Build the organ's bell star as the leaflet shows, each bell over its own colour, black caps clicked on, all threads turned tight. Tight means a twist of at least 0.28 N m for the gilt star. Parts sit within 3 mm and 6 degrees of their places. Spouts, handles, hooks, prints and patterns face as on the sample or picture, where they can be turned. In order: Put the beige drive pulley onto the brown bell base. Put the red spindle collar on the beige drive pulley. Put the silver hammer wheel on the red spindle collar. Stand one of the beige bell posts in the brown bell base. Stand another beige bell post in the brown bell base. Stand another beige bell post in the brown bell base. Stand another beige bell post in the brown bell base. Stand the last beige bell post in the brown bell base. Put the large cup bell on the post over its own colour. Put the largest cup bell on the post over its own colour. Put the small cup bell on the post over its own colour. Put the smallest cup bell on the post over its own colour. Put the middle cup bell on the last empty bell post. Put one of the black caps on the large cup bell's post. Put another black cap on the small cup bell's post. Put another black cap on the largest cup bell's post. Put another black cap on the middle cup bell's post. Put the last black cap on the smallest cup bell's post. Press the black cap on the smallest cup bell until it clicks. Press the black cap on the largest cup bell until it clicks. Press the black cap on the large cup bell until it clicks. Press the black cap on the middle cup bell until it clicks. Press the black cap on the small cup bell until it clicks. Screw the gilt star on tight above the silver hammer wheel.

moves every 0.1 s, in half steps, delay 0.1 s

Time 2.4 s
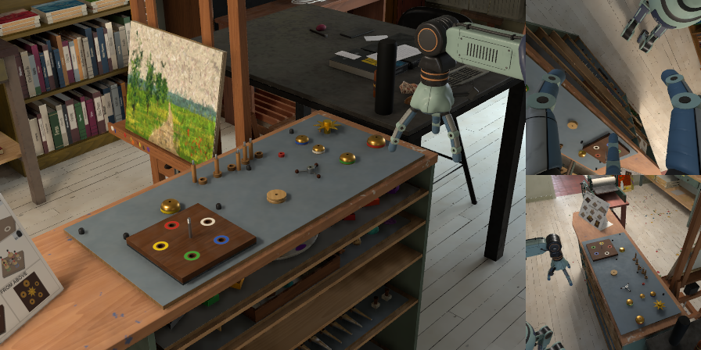C530 R584677595499600499461499408142t500418647i571541647m429541647e643624531

hold
R500496500
R500486500e502486501
R500472500e502472501
R500460500e502462501
R500452500e501460503
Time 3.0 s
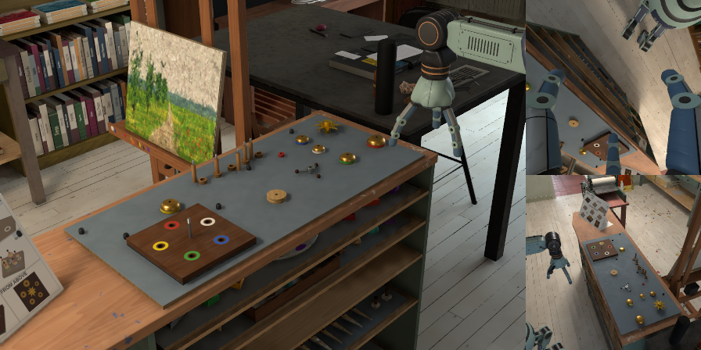C530 R584673594499600499461499408142t500418647i571541647m429541647e643621532

R500448500e501460503
R499454502e501460503
R499458502e502460501
R500460500e502460501
R500458500e502460501
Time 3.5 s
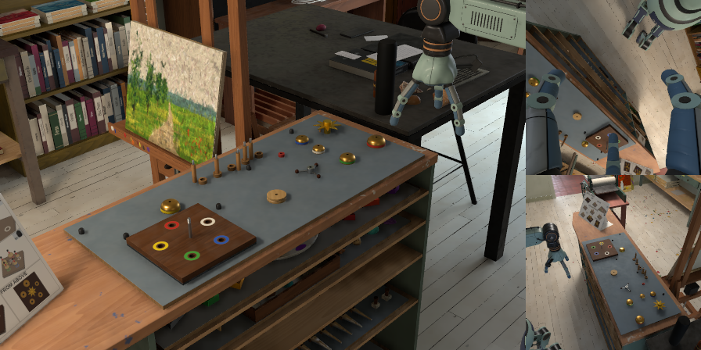C530 R584660595499600500461499408142t500418647i571541647m429541647e644610532

R498458499e502458501
R498456499e502456501
R499460502e503454499
R499458502e503454499
R500458500e503452499
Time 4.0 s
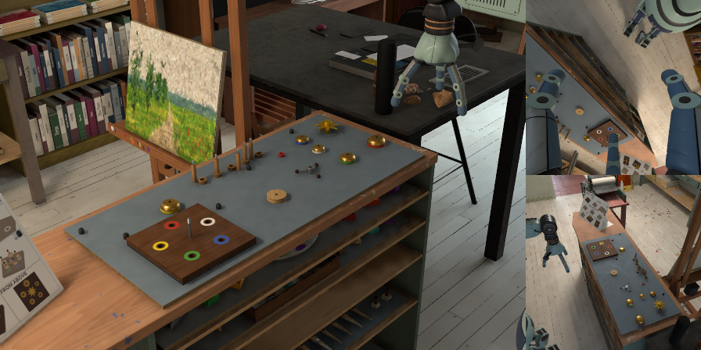C530 R584648595499600500461499408142t500418647i571541647m429541647e644599532

R500462500e504452500
R500472500e505452498
R500486500e503466499
R500498500
hold
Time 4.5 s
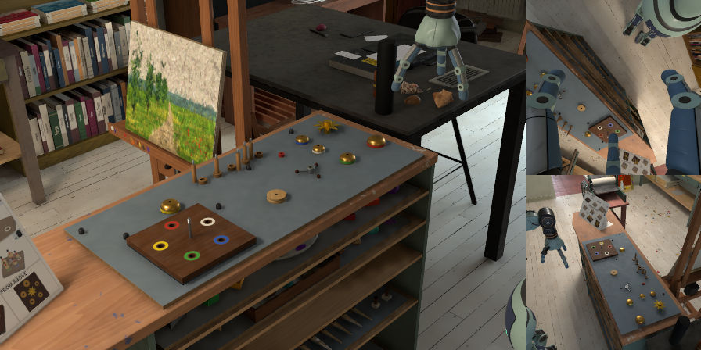C530 R584641595499600499461499408142t500418647i571541647m429541647e644586532

hold
hold
hold
B502501499
B509502494
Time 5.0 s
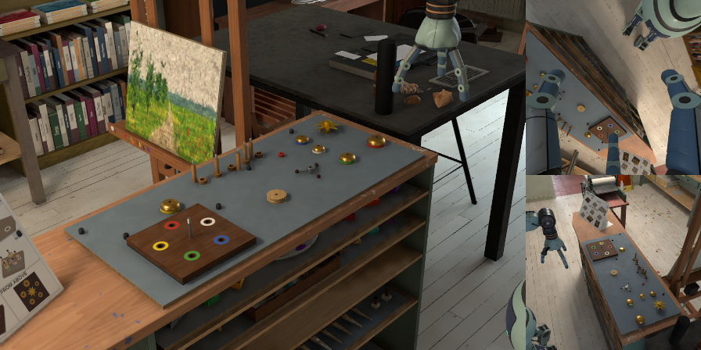C530 R584641595499600499461499408142t500418647i571541647m429541647e644587532

B519505486
B530508479
B540510472
B548512467
B555513462
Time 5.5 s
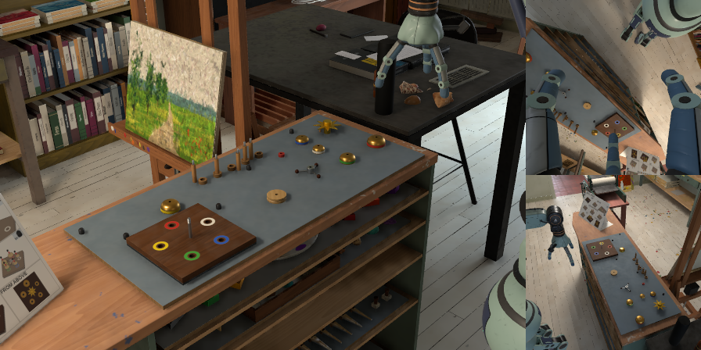C530 R574641601499600500454499411142t500418647i571541647m429541647e632587534

B561514458
B564515455
B564515455
R500500500 B564515455
B563514456
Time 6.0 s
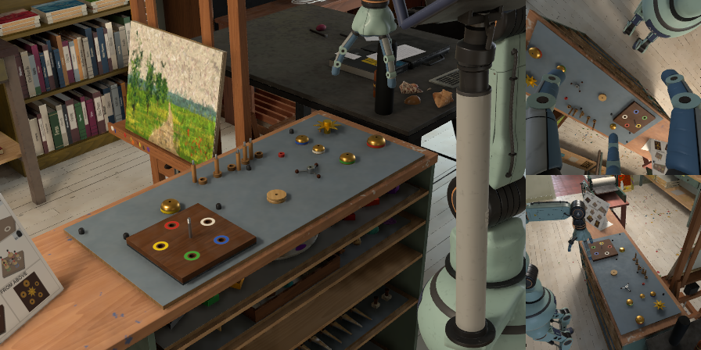C530 R552641620499600500440499420142t500418647i571541647m429541647e600587544

B558513459
B553512463
B545511468
B536509474
B526507481
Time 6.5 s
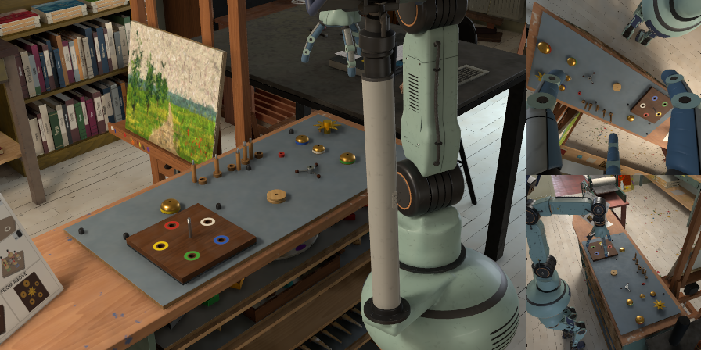C530 R536641639499600500430499429142t500418647i571541647m429541647e571587557

B516504489
hold
hold
hold
hold
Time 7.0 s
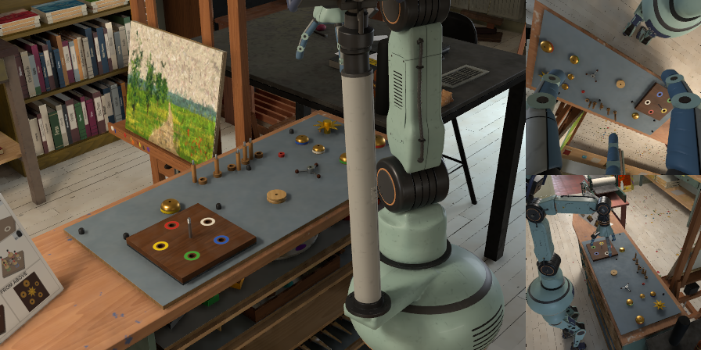C530 R534641642499600500428499431142t500418647i571541647m429541647e564587561

hold
hold
hold
R500502500t500501500i499500500m501500500
R494516499t500512500i490494500m510494500
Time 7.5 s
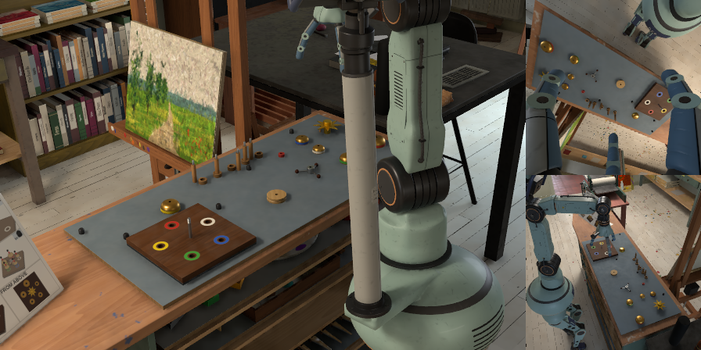C530 R533641642499600500428499431142t500418647i571541647m429541647e564587561

R485534500
R474560500t500510499i491495499m509495499
R466582499t500507499i491495499m509495499
R460596498t500506500i490495500m510495500
R457598499500502500500t500506500i490494500m510494500
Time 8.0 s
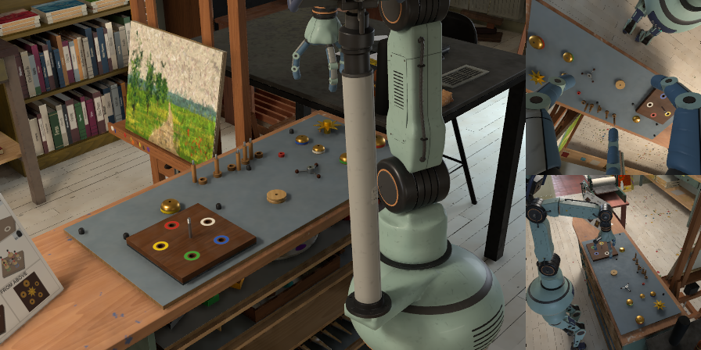C530 R527656642500600500428499431115t500433646i556533646m444533646e564587563

R457598499t500506500i489494500m511494500
R459600500t500507500i490494500m510494500
R459598500t500508500i490494500m510494500
R459598500501502503500t500508500i490494500m510494500
R457598499t500509500i496497500m504497500
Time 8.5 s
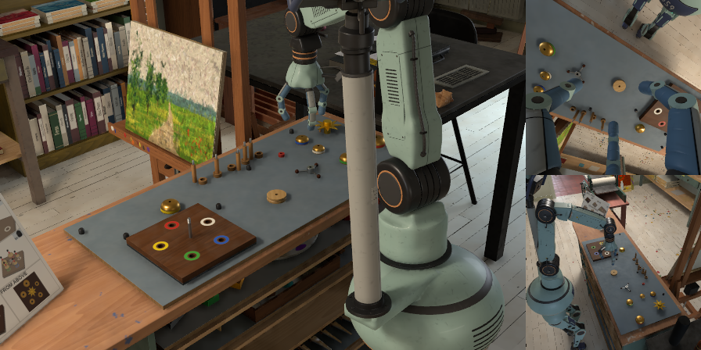C530 R515683642500600499427499432085t500444646i541524647m459524647e559588572

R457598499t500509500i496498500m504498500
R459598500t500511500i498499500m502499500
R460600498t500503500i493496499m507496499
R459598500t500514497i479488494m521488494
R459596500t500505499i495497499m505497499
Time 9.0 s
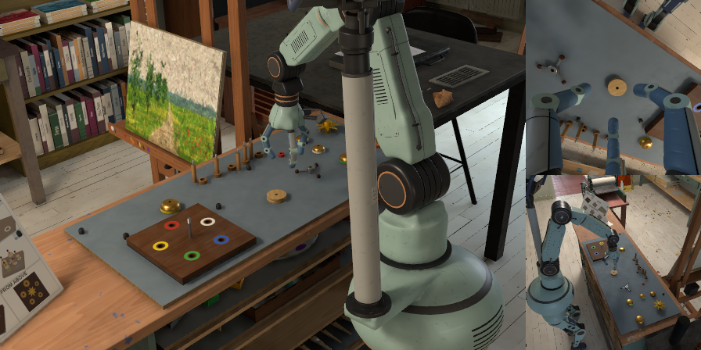C530 R504710642500600499426499433065t500456646i533519646m466519646e548593586

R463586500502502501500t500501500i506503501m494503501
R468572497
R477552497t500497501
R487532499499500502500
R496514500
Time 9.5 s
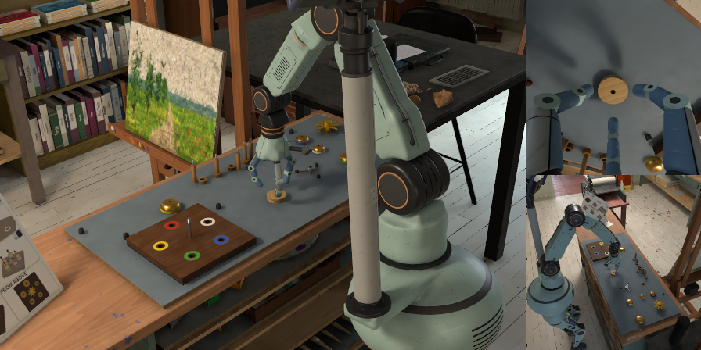C530 R496730641500600500425500433065t500459646i535520646m465520646e535602598

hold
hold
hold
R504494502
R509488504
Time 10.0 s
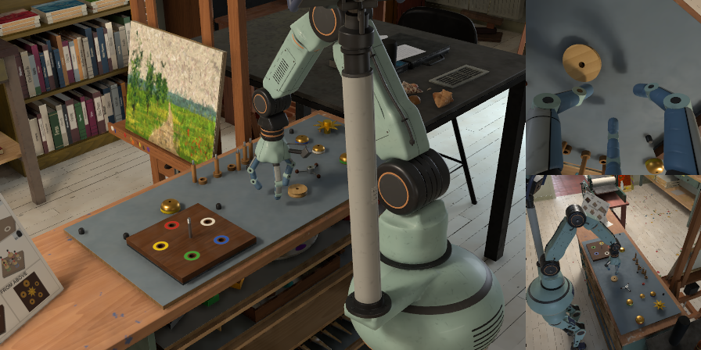C530 R496731642499600500425499433066t500459646i535520646m465520646e534603599

R517492505
R523502508
R519508506
R512508503
hold
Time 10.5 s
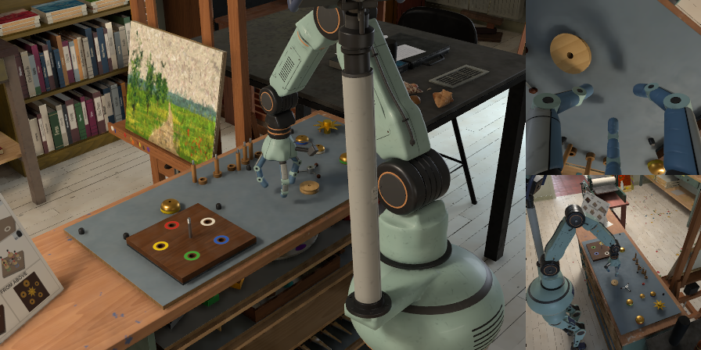C530 R500730643499600500426499433066t500459646i535520646m464520646e536602599

R502502501
hold
hold
R507484503
R520472509
R543472521
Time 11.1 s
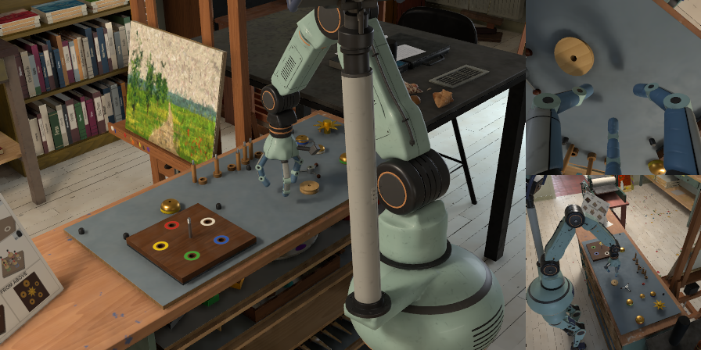C530 R501729644499600500425499433066t500459646i535520646m464520646e537601599

R564482529
R571502532
R564522529
R545526521
R525522513
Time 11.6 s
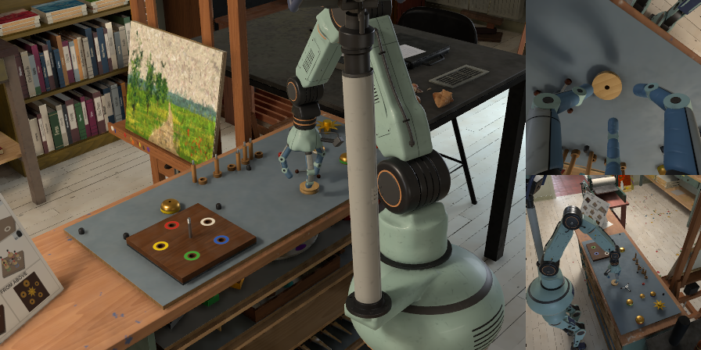C530 R518729651499600500425499433066t500459646i535520646m464520646e544600600

R511512505
hold
hold
hold
R500506500
R499514502
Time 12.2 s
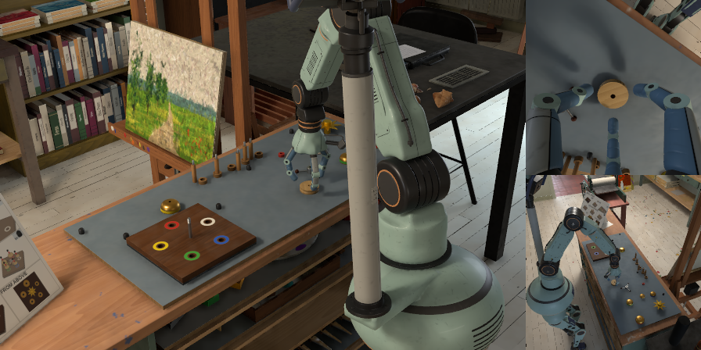C530 R520731652499600500425499433066t500459646i535520646m464520646e544601602

R499526502
R500532500
R500526500
R500516500
R500510500
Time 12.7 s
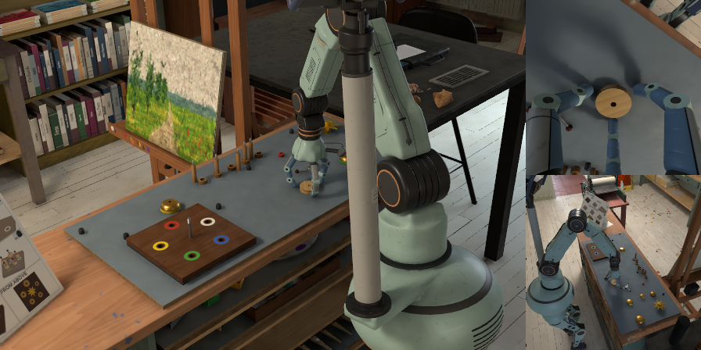C530 R520737652499600500425499433066t500459646i536520646m465520646e542604606

hold
Ri500501501
Rm499501501
Rt500500501
R500506500i500501502
R500504500
Rm499501501
R500504500
Rt500499500
hold
Rt500506499i495498500m504498500
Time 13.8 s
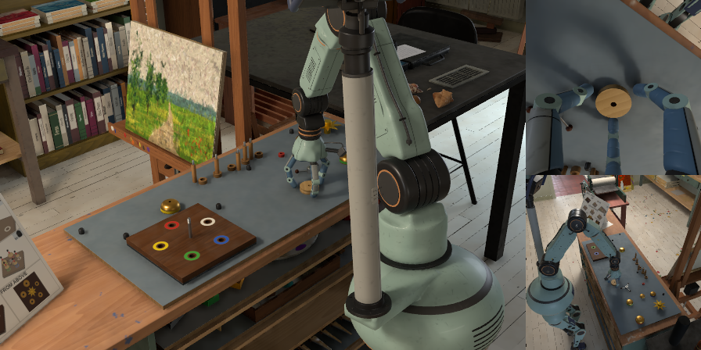C530 R520736652499600499426499433066t500459647i535520647m464520647e542604606

Rt500506500i495497500
Rm505497500
Rt500505500
Rt500506500i495498500m505497500
Rm505497500
